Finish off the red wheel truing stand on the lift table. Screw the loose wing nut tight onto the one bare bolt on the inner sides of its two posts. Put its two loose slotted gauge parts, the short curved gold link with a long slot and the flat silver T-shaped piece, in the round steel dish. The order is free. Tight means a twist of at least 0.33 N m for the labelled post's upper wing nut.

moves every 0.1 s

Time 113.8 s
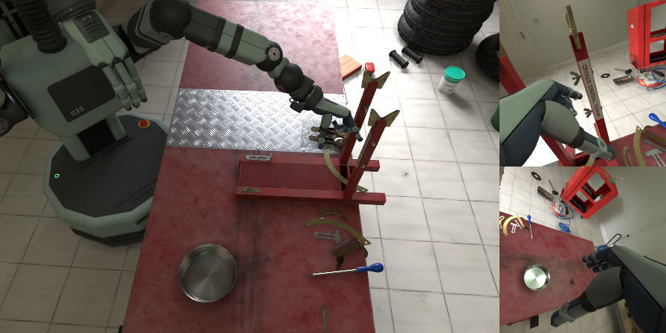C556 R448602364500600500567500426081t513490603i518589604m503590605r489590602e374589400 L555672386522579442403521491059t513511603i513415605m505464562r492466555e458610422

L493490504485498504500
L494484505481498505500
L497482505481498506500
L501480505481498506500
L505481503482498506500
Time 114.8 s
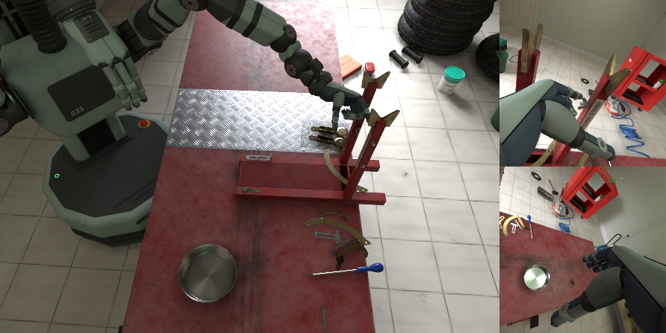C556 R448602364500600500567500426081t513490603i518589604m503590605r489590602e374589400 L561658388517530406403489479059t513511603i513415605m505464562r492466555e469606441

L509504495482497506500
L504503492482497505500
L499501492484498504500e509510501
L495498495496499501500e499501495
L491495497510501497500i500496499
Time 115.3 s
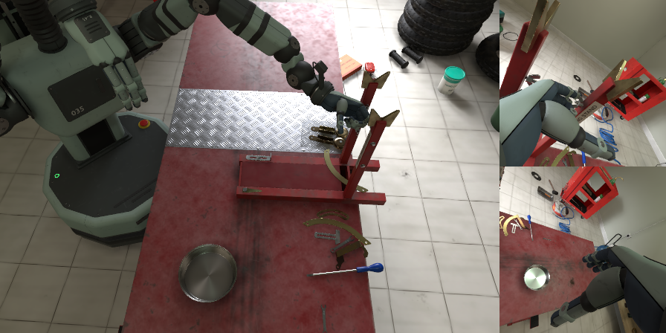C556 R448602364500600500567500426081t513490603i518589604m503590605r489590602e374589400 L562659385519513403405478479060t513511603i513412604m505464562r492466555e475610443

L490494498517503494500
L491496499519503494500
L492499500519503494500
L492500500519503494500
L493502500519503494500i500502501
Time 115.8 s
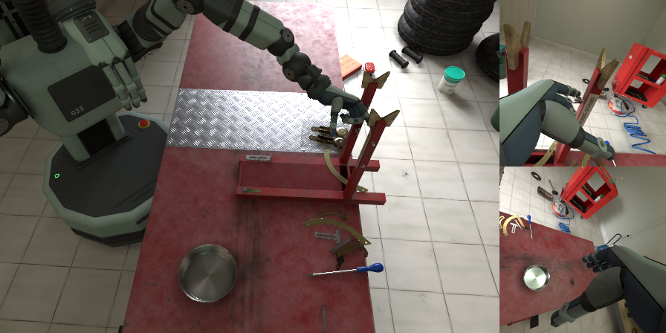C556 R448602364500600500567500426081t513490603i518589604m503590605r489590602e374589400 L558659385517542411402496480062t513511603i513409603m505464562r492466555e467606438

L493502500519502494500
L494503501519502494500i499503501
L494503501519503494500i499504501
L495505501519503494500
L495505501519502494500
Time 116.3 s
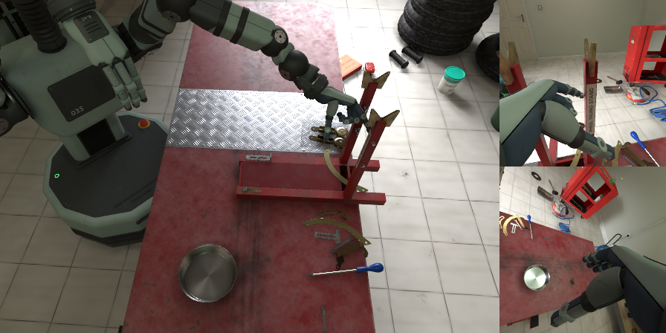C556 R448602364500600500567500426081t513490603i518589604m503590605r489590602e374589400 L556662385519565426402511485062t513511603i514409603m505464562r492466555e461605430

L496506502519502495500i498505502
L497505502518502495500
L500499502511501497500i498506502e494506489
L501493501
L500493501501500500500
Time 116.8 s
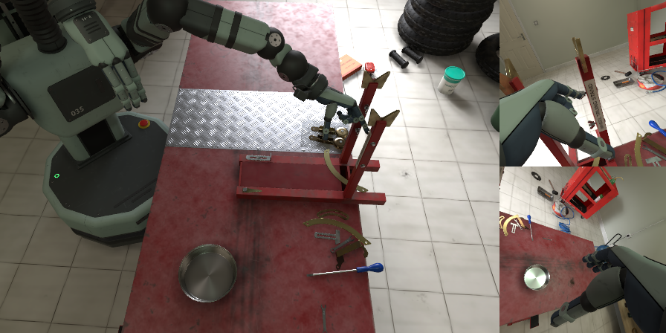C556 R448602364500600500567500426081t513490603i518589604m503590605r489590602e374589400 L556663386522579443403521491059t513511603i512414605m505464562r492466555e457607424

hold
Li500498499
Li501497499
hold
hold
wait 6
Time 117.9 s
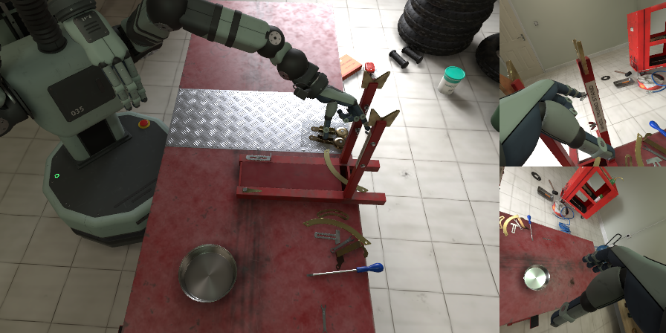C556 R448602364500600500567500426081t513490603i518589604m503590605r489590602e374589400 L556663387522579443403521491060t513511603i513411604m505464562r492466555e456607424

L499501499
L499504498
L499506498
L499506500
L499506500
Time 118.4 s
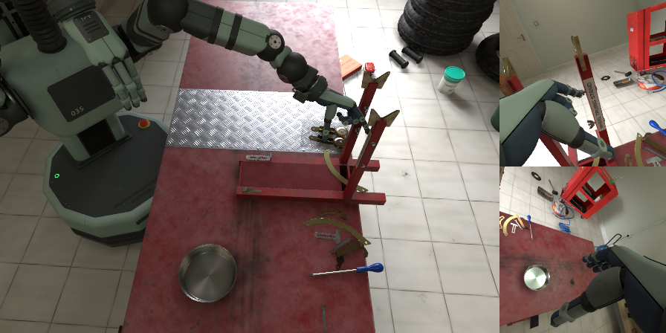C556 R447602364500600500567500426081t513490603i518589604m503590605r489590602e374589400 L556665386523579443403522491061t513511603i514410604m505464562r492466555e457607424

L499508500
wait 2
Li497503501
hold
Li497504501
Li496504501
L499506500i496504501
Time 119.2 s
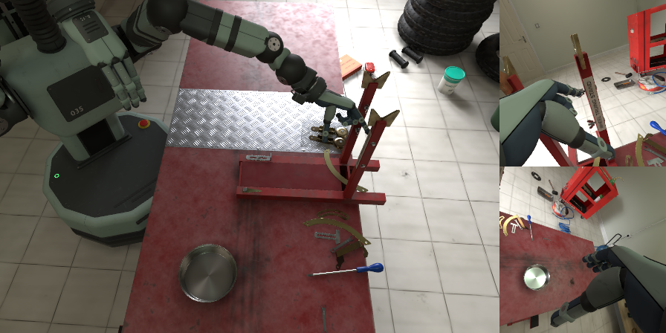C556 R447602364500600500567500426081t513490603i518589604m503590605r489590602e374589400 L556665386524578443403523491061t513511603i514409603m505464562r492466555e457608423

L498509500i496505501
L498512500
L498512500
Li496507502
Li495509502
Li495510502
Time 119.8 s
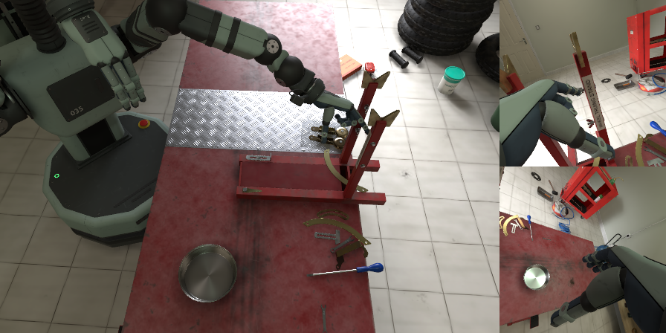C556 R447602364500600500567500426081t513490603i518589604m503590605r489590602e374589400 L555666386525578442403525491063t513511603i514407602m505464562r492466555e457608422

Li495511503
Li495511503
Li494512503
L499511500i494514503
L498514500i495515503
L497518501i495516503
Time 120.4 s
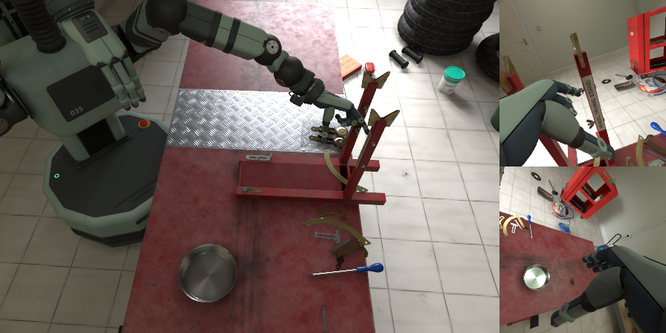C556 R447602364500600500567500426081t513490603i518589604m503590605r489590602e374589400 L555666386526577442404526491062t513511603i514408602m505464562r492466555e457608422

L497518500i495517504
L498517500
Li494519504
hold
Li493519504
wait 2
L498520500
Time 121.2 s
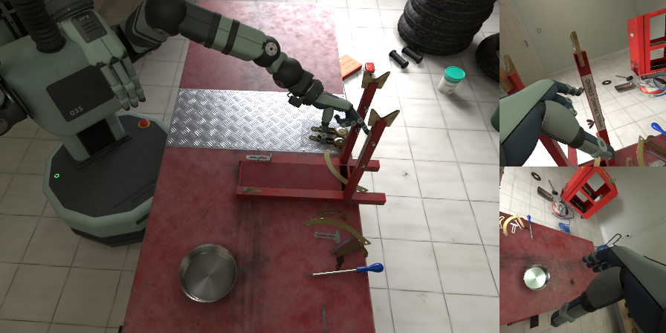C556 R447602364500600500567500426081t513490603i518589604m503590605r489590602e374589400 L555666386527577442404527491062t513511603i514407602m505464562r492466555e456609422

L498523500
L499524500i492519503
Li492520504
hold
L499522501
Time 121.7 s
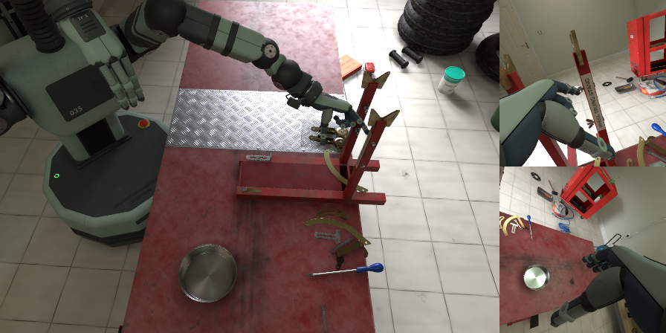C556 R447601364501600500567499426081t513490603i518589604m503590605r489590602e374589400 L555667386528577442404528492063t513511603i514406602m505464562r492466555e457609421

hold
Li491521504
hold
L500522501
L499525501
L498528501
L498528501i490522504
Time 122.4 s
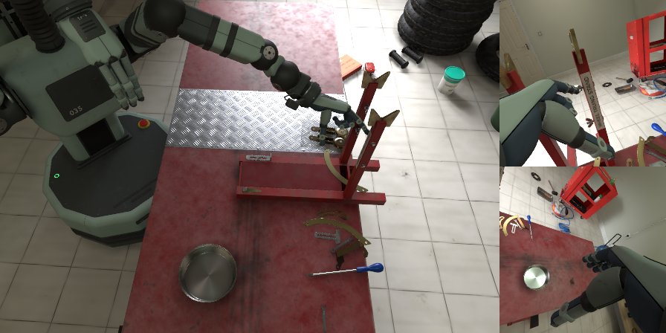C556 R446601364501600500567499426081t513490603i518589604m503590605r489590602e374589400 L554668386529576442405530492065t513511603i515403600m505464562r492466555e456610421

L499527501
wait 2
Li489525505
L500526501
L499528502
L498530502
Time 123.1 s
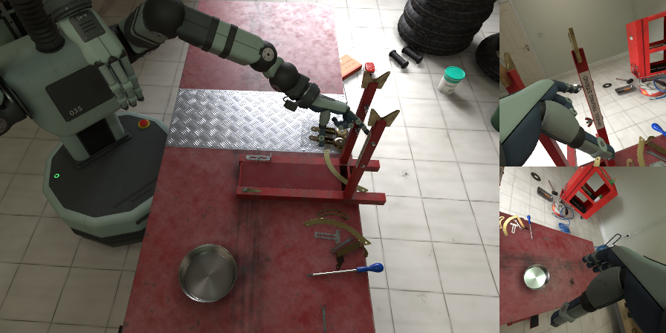C556 R446601364501600500567499426081t513490603i518589604m503590605r489590602e374589400 L554668386529576442405530492065t513511603i514402600m505464562r492466555e456610421

hold
Li488527506
L500528502
hold
Li487528506
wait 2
L499529502
L499530502
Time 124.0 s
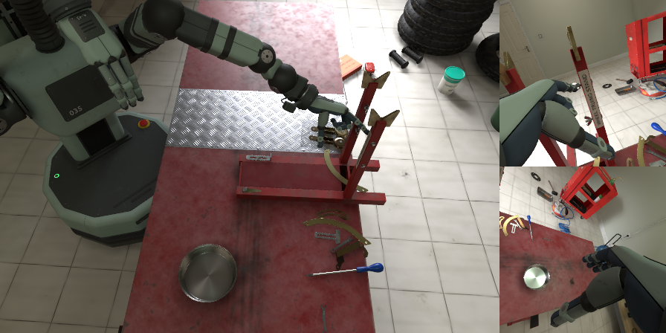C556 R446601364501600500567499426081t513490603i518589604m503590605r489590602e374589400 L553669386530576442405531492067t513511603i514398598m505464562r492466555e456610420

L499530502i486529507
Li486530507
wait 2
L499529503i485532508
L497530503
hold
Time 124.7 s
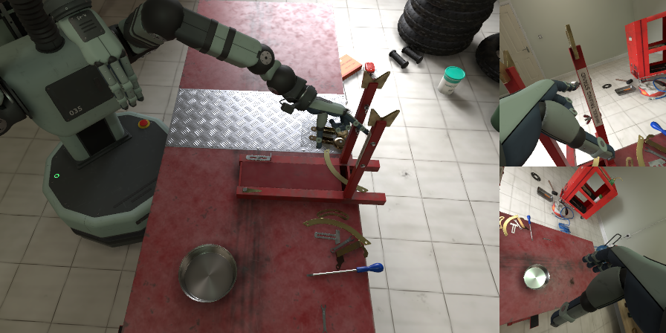C556 R446601364501600500567499426081t513490603i518589604m503590605r489590602e374589400 L553670386530576442405532493068t513511603i515395596m505464562r492466555e455610420

L499529503
hold
hold
L499518502
L499508502
L500494502
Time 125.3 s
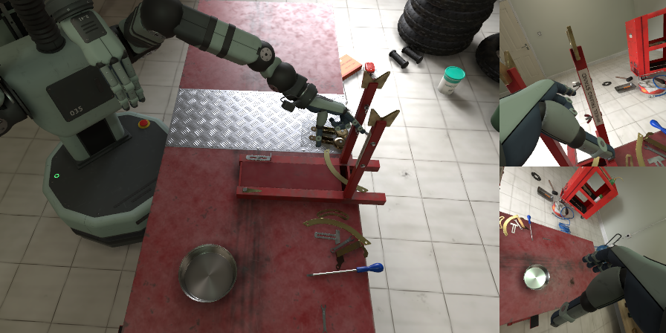C556 R447602364500600500567500426081t513490603i518589604m503590605r489590602e374589400 L552671386526578444404526492059t513511603i508414604m505464562r492466555e455609420

L500483503i493524506
L498466507i500495499e495486511
L493473513i501488498
L482487510i503490498
L471495506i504495499
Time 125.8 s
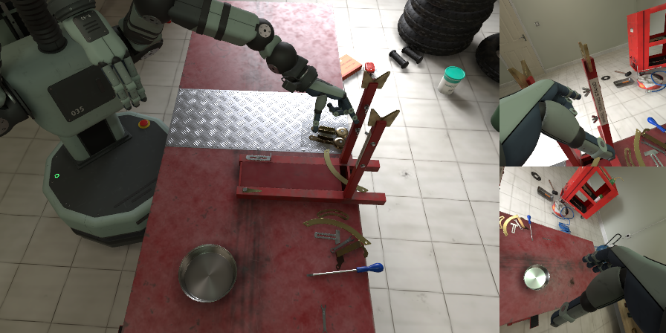C556 R448602364500600500567500426081t513490603i518589604m503590605r489590602e374589400 L548661390522579443403521491060t513511603i511413604m505464562r492466555e451603425

L470498502
L478499502
L488501501e494495502
hold
hold
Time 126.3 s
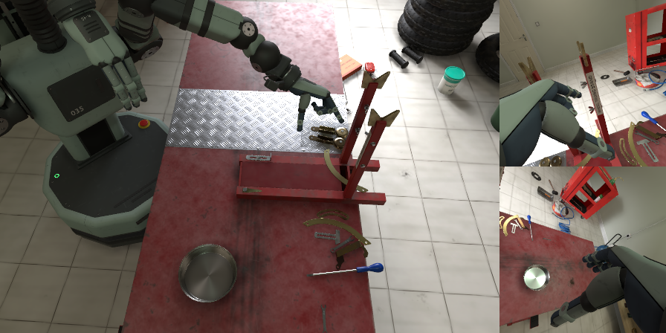C556 R448602364500600500567500426081t513490603i518589604m503590605r489590602e374589400 L541661391522579443403521491060t513511603i513412604m505464562r492466555e443599425

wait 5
Lt501499500i500498499
Lt519488502i501492497m499500508r500501502
Lt543464496i504483491m498486532r499498519
Lt548439480i508472482m498446541r497471543
Lt526425464i508475481m499417519r494427533
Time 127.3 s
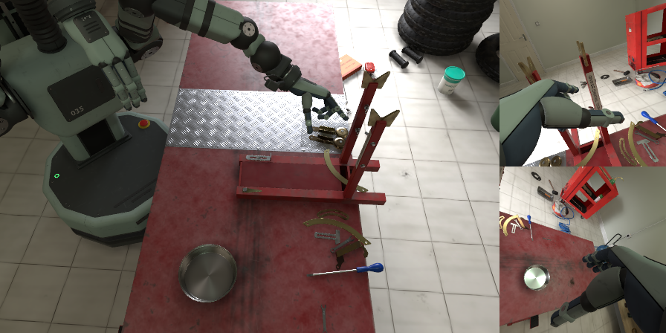C556 R448602364500600500567500426081t513490603i518589604m503590605r489590602e374589400 L541661391522579443403521491044t555479600i517396597m504448596r491464579e443599425

Lt495435464i506482484m500423490r495419507
Li502494493r497444486
Lt483483491i501499499m501491493r499476485
Lt492497501i501503503m500511508r500495496
Lt493506509i502510509m500555517r501528515
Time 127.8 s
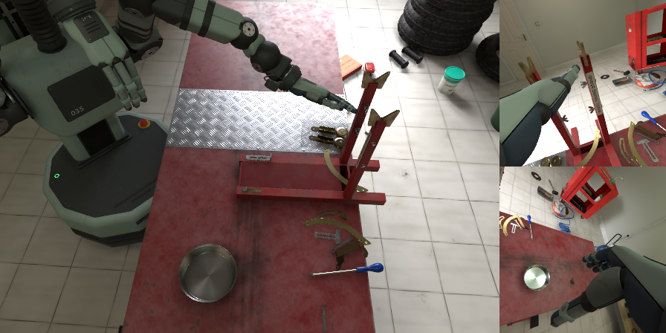C556 R448602364500600500567500426081t513490603i518589604m503590605r489590602e374589400 L541661391522579443403521491024t550415563i522382584m504375590r485381585e443599425

Lt490513513i502517513m501585489r505573507
Lt483517512i502517512m501573455r506582470
Lt484513508i501512507r504553449
Li500509504m500507474
Lt496502500i499507503
